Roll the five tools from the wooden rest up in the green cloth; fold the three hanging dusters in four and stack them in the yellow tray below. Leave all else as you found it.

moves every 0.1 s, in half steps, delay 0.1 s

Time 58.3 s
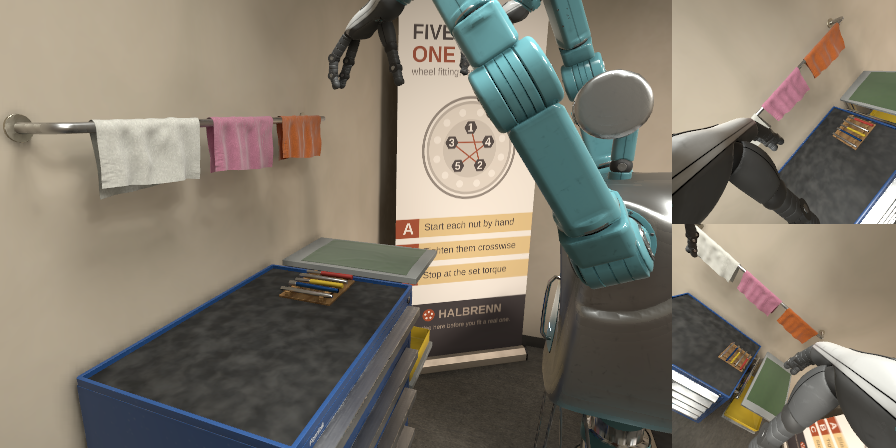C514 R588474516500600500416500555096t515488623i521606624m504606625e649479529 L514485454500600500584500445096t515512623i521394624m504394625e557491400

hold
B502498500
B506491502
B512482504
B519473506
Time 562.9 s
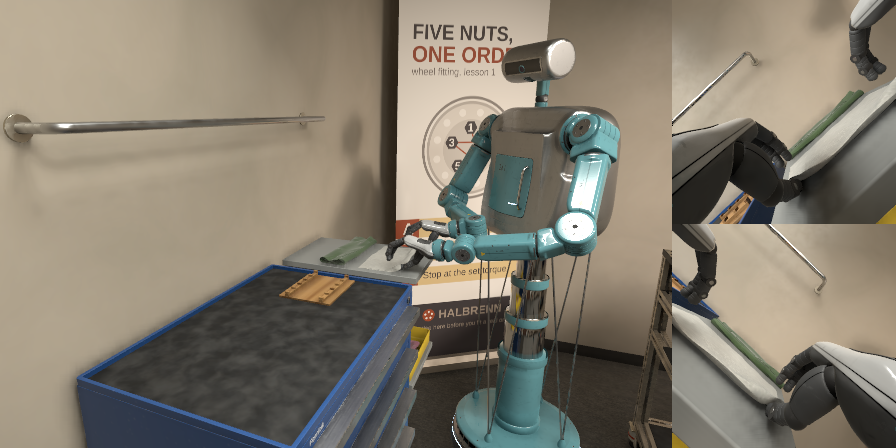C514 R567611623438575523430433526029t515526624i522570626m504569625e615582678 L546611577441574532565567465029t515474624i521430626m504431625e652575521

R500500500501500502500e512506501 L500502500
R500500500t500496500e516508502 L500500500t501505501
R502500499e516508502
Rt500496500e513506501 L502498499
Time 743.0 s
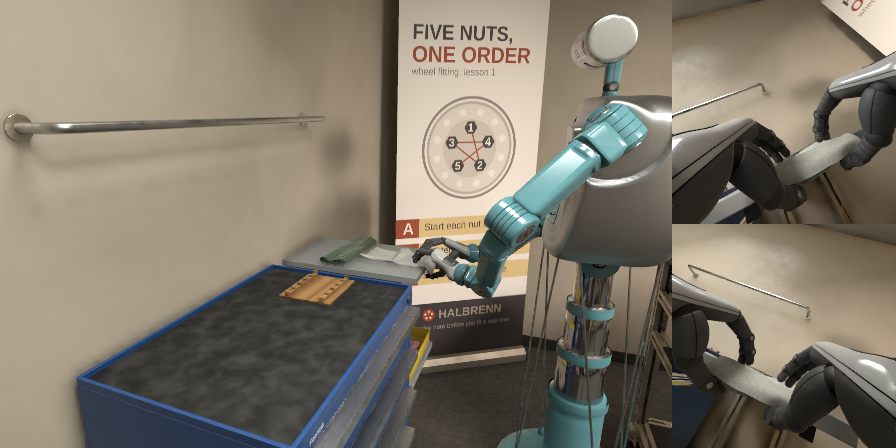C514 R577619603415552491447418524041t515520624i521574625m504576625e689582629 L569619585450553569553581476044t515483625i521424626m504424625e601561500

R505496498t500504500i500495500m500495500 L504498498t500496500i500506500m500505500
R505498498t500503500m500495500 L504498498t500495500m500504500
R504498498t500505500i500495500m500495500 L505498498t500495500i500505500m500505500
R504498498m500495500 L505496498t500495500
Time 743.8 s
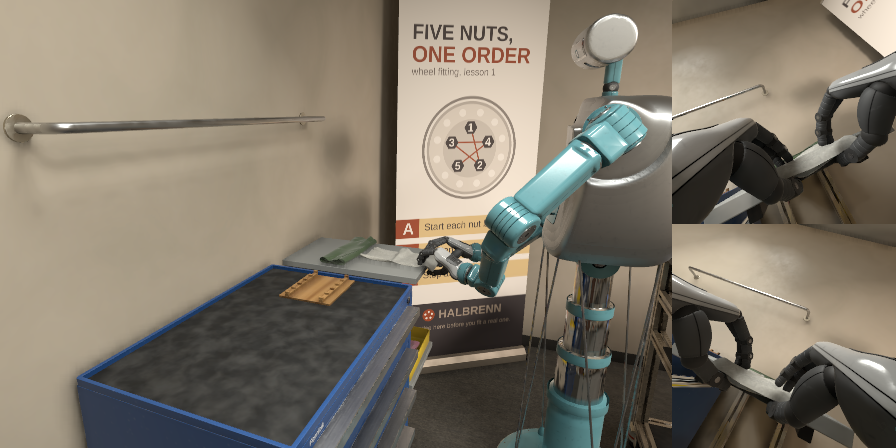C514 R579618602415552491447418524015t516534623i521561624m504566624e692583629 L571618585450552569553582477023t516473625i521436626m504435625e601560498

R505498498t499497502i501500502m500497501 L505498498t502475491i500517494m500508497
R505498498t500502501i500498501m500496501 L505498498t502477491i499515495m500509497
R505498498t500504500i500495500m500495500 L507498497
R505498498t500505500m500495500 L507500497t501487495i499512496m500504499
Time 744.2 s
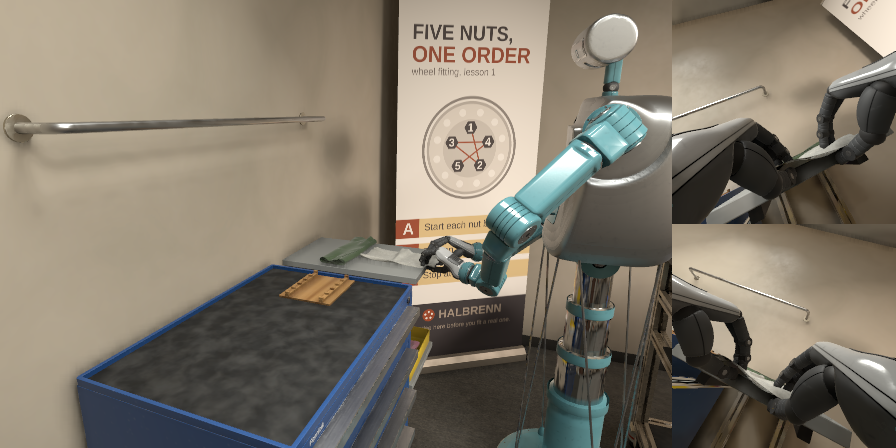C514 R581617601415552491447418524013t515533625i521560626m504561626e693583629 L573617584449552569553582477000t516458620i521444623m504443623e601560497

R505498498t500507498i500494498m500497499 L507502497t502486494i500513495m500504499e497498503
R505500498t501517494i499488495m500494497 L505500498t502485494i500514495
R504500498t503525490i499483493m500491496 L504500500t501488495i499512496m500504499
R502500499t503522490m500491496 Lt501492498i499509497m500502500
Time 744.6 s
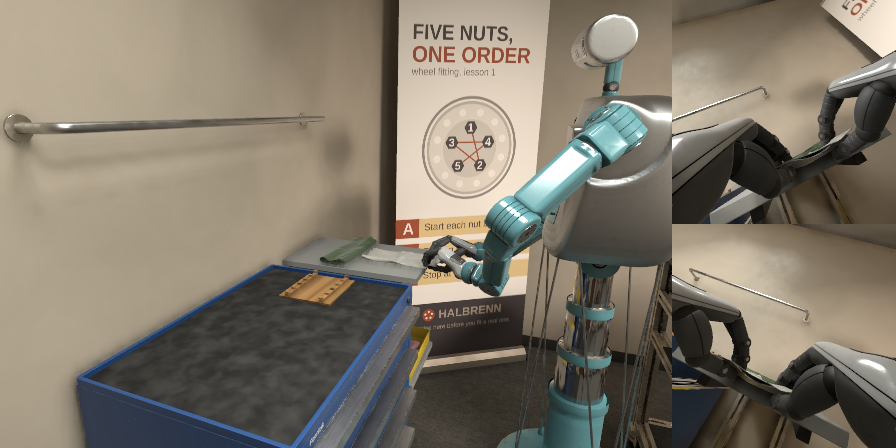C514 R582617601415552491447418524000t515540623i521554624m504558625e694583629 L574617583450552569553582477000t516457621i521445624m504444623e601560497

Lt500497499i499506498
Rt503520490i497485493m500493497 Lt500501501i500503500m500500501
Lt500502501
L500500500
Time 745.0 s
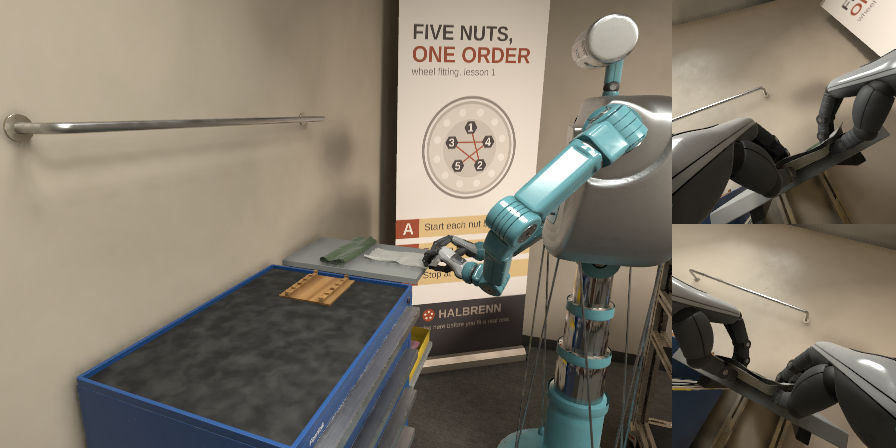C514 R582616601415552491448418524000t514544622i522553624m504555624e695583629 L574617583450552569553582477000t516459622i521445625m504444624e601560497

hold
Ri498484493 Lt500499500
Lt500498500i500503499m500501500
Rm501493498 Li500502499
Rt505520491
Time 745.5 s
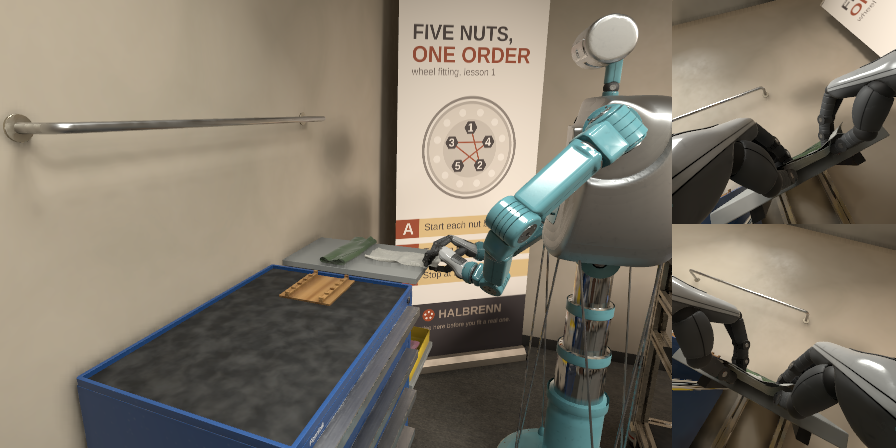C514 R582616601415552491448418524000t512543622i520553625m504555624e695583629 L574616583450552569553582476000t515460623i521446625m504444625e601560497

Lm500501500
R499502503m500493497 L498498501
R499498503 L498496501
R497492503499502498500i500483492 L497490499499500498500t500498499i500503499m500501499
R496486502498502496500t506521490 L497486499t500496499i500504499m500502500
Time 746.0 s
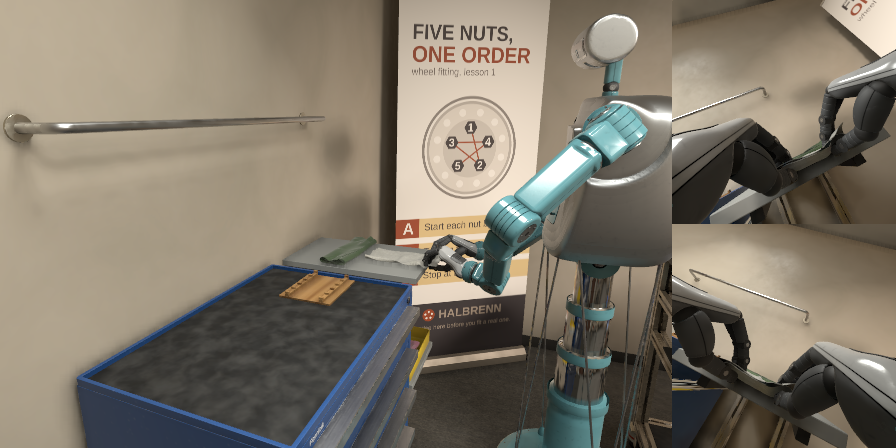C514 R582616601415553492447419524000t513543622i520553625m504554624e695584629 L574616584450553569553581476000t515460623i521446624m504445624e600559497

R498480501498500495500e518504487 L498478501498500495500i500505499
R498474501497500493500e523506483 L496472502497500493500t501494498
R496464502497500488500i497484493e525508478 L495462502496502491500t501492498i499506498m500502499
R495456504496502486500e524506476 L495458502494502487500t501491497i499507498m500503499
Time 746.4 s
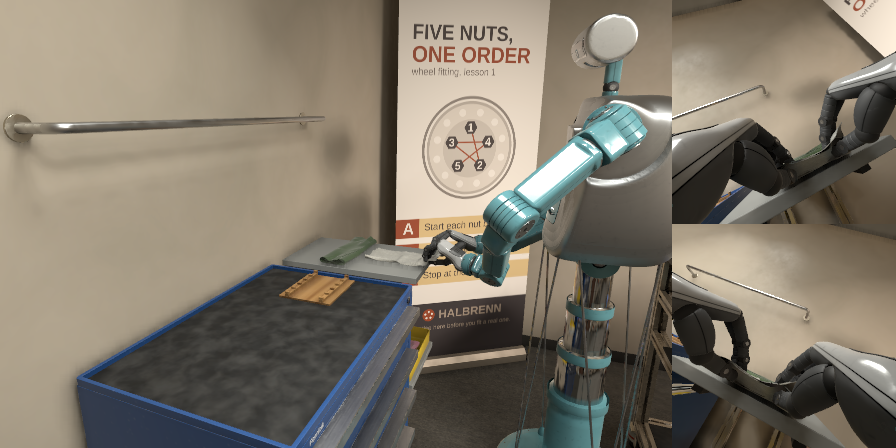C514 R581610601419557491442423526000t514543622i523552625m504554624e700585626 L574610584453557567557578474000t515460623i521447625m504446625e597555493

R495448504493502485500e517504484 L495450502494500483500t501490497i499508497
R494444505491500484500e499498512 L494446501492500482500t501488496i499509497m500503499
R493440503492500482500t504522490m501494497e478490549 L492442501492500482500t501487495i499510496
R493442503493500479500e463482565 L491440504491500480500t501486495i499511496m500503499
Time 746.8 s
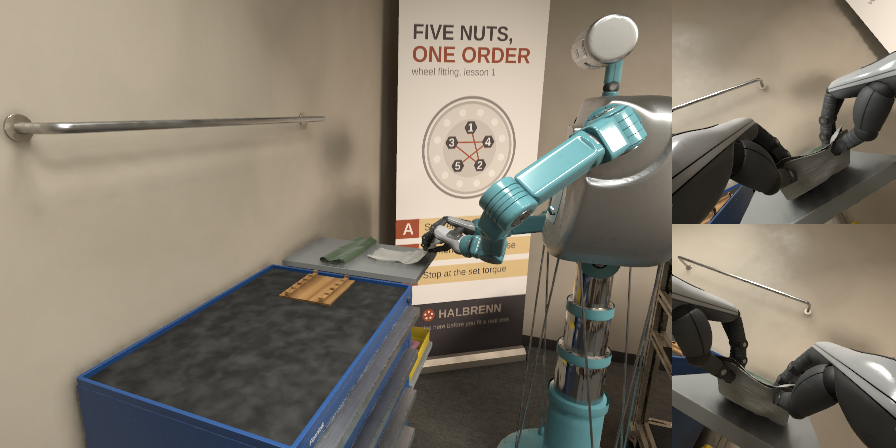C514 R580598602425566488434431531000t514543622i522552625m504553624e700584628 L573599584461566564566568470000t515460624i521447625m504448624e592545487

R495444502492500477500e459480560 L493442503491500480500t502485494i499512495m500504498
R495442502490498478500m500493497 L495440502491500480500t502484494i499513495
R496442502491498480500 L496440502491500480500t502482493m501504498
R498442501491500480500 L496440502492500482500i499514494m501504498e483442488
